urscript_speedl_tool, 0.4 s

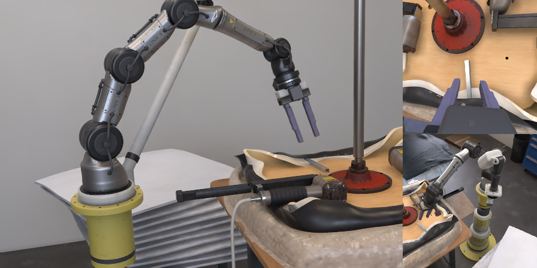R 258 411 1499, 29 94 -19, -95 26 -19, 34. Camera 529, -2 25 97, 100 6 0

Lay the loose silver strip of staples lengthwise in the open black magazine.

speedl(in_tool([-0.032, -0.031, 0.078, 0.07, 0.36, -0.36]), a=5)
rq_move(161)
